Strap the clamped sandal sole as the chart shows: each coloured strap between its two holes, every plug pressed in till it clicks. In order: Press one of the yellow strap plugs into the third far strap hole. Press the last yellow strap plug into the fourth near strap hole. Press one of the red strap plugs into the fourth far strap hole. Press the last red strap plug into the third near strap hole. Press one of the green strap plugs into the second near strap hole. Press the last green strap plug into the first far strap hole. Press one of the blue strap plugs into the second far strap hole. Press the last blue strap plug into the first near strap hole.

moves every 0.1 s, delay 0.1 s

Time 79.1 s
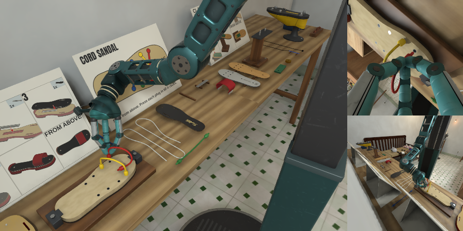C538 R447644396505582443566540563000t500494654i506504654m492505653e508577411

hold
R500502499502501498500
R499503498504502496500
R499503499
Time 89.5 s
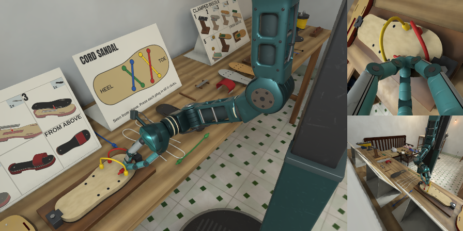C538 R463649387429566473543569558000t500493654i506503655m494503655e554584382

R494479498505490489500
R493476498507488486500
R492475498508486484500
R492476497510485483500
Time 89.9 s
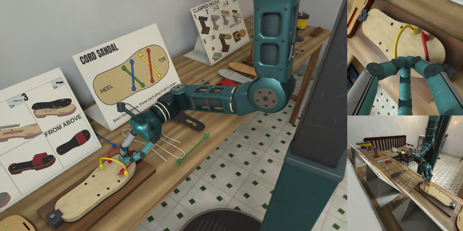C538 R461640386447579470544556570000t500493654i506503655m494503655e553584385

R493478495511484484500t500502498i498499497m502499497
R493481491512485484500m502499498
R494486486513485484500i499499498m502499498
R496494483514484486500t500505498i495497497m505497497
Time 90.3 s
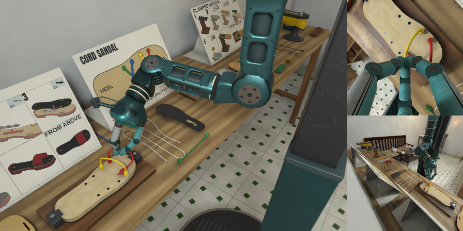C538 R459632384474594477536531588000t500492654i507504654m493504654e541585392

R497504482515484487500t500505497i493496496m507496496
R497514484516484487500
R497521487516484488500
R497523491515486491500t500506498m507496496
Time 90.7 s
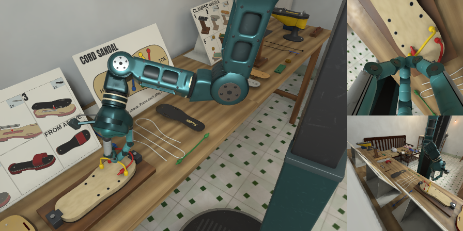C538 R458634378495600495520506598000t500493653i507504654m493504654e530585393

R498521494511490494500
R499515497507493496500
R500507499t500505497i494497496m506497496
Rt500504498i495497497m505497497
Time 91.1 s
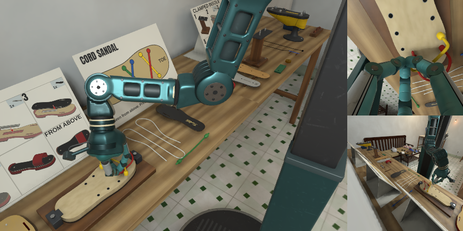C538 R457643375506599513502487599000t500493654i507504654m493504654e520583391

Rt500504498
Rt500505497i494496496m506496496
Rt500504498i495497497m505497497
Rt500498498i500500498m499500498
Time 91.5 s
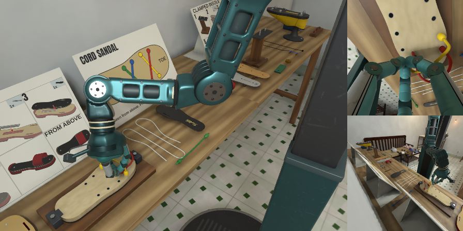C538 R457643375505599513502487599000t500493653i507504654m493504654e520583391

Rt500490499i507504499m493504499
Rt500488499i510506499m490506499
R500500500i509505500
Rt500496500m495503500
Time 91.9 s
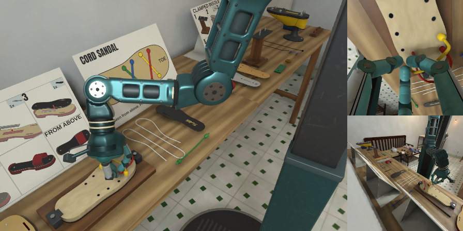C538 R457643375505599513503487599016t500483652i513508652m486508652e520583391

Ri502501500
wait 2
Rt500501500i499500500m501500500
hold
R500499500
R500498500
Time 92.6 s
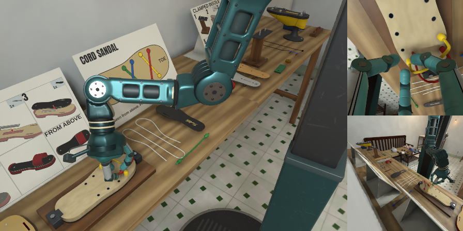C538 R457643375505599513503487599021t500481652i516509652m484509652e520583391

R500497500
R500493500
R500485500500501501500
R501481502498503504500
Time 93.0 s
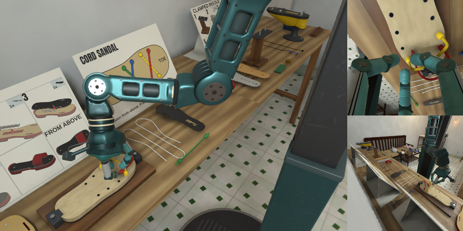C538 R457641375505599513503487599020t500481652i516509652m484509652e520583391

R505484505493508508500
R507490509488512512500
R509494511486515514500
R509496511485515514500
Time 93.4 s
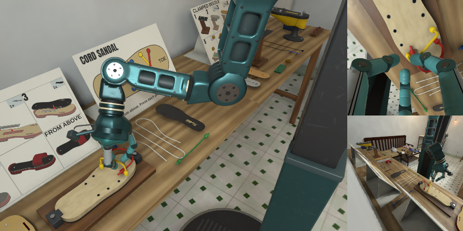C538 R459634378489599498520505598020t500481652i516509652m484509652e534585393

R509498511484515514500
R508500511484515513500
R507502511483515512500
R507503510482514511500
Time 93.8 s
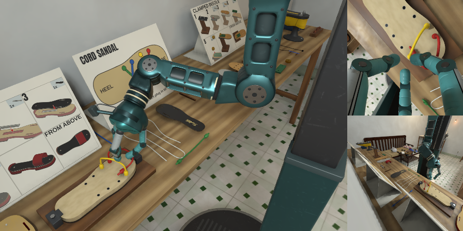C538 R462633382470593480536530588020t500481652i516509652m484509652e547585390

R508503510481513510500
R508503511480513510500
R508504511479513509500
R508507510479512508500
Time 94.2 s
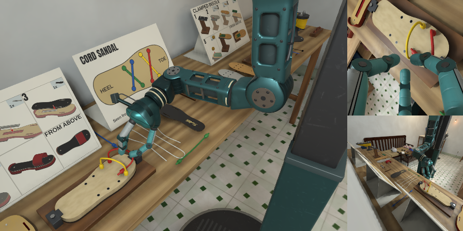C538 R465634386448576460546564562020t500481652i516509652m484509652e553584382

R507510510478510507500
R505515509482508506500
R502523505489505504500
R501525501495502501500
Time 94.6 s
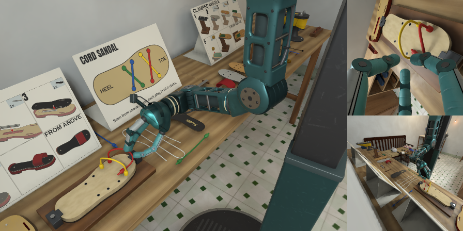C538 R467641390436558449545582537020t500481652i516509652m484509652e547585384

R500521500
R500514499
R501507499
hold
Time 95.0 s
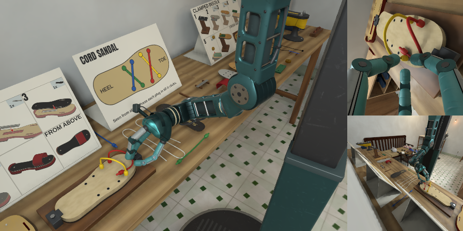C538 R467647389436557449545582535020t500481652i516509652m484509652e544585388

R500500500
hold
R500497500
R500491500
R500488500504498500500
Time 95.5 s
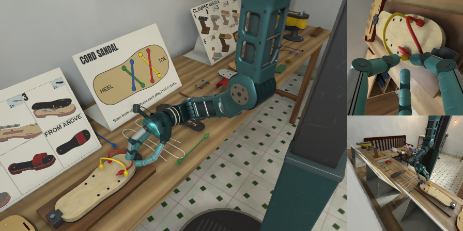C538 R467646390436558449545582536020t500481652i516509652m484509652e545585387

R499490499512492500500
R499493499518488499500
R499494500520486498500
R499495500520485498500
